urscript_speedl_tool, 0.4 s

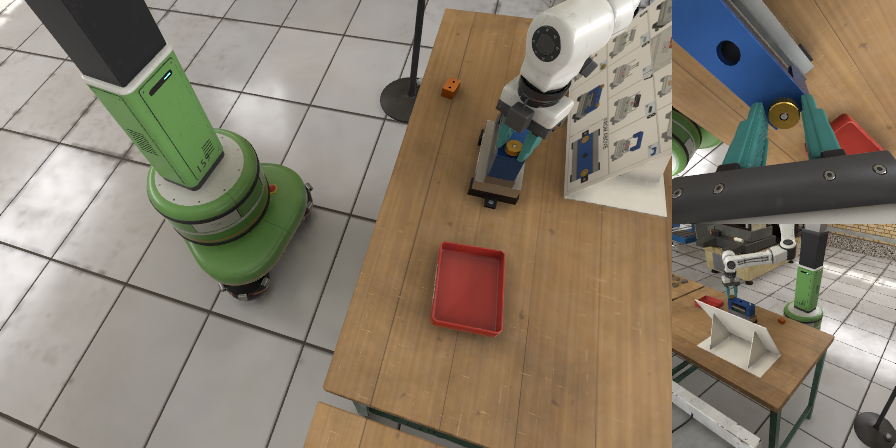R 274 580 468, 1 100 0, 65 0 -76, 36. Base. Camera 1561, -7 87 48, 100 8 0

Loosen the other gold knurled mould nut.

speedl(in_tool([-0.001, 0.000, 0.001, -0.01, -0.01, 2.23]), a=5)
rq_move(158)
set_base([0.000, 0.000, 0.000])
